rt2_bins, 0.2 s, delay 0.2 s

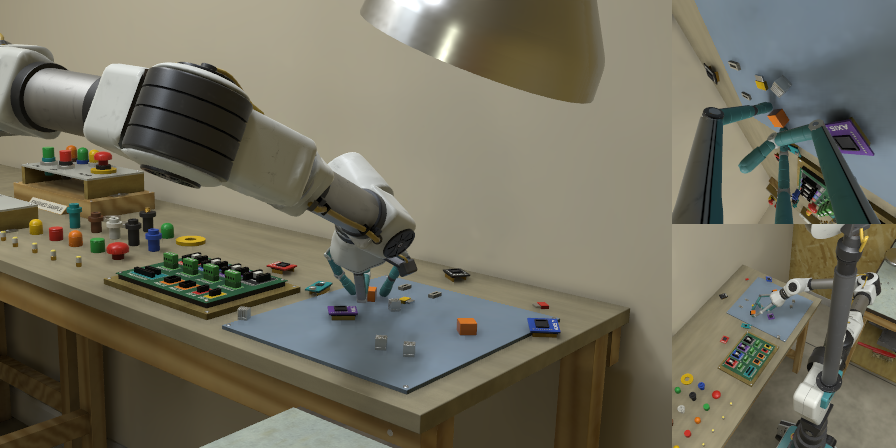R 562 -394 6, 59 39 -71, -78 52 -35, 52, tips 0 -27 200, -38 -22 123, -23 13 200. Base. Camera -448 -1244 418, 72 66 -22, 67 -74 2

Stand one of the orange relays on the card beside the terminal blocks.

0 127 127 129 128 128 128 179 128 128 128 128 128 128 128 128 128 128 128 128
